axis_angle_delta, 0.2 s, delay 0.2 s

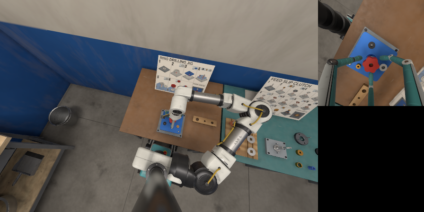R 319 -15 112, 0 0 -100, 99 11 0, 64, tips 0 -39 199, 33 19 199, -33 19 199. Base. Camera 85 11 955, 34 11 -93, 30 -95 0

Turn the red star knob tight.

position: 0.0 0.0 0.0; rotation: 0.00 0.00 1.00 46.3; gripper: 4.7; thumb: 0.0 1.0 0.0; index: -0.9 -0.5 0.0; middle: 0.9 -0.5 0.0
base: 0.0 0.0 0.0
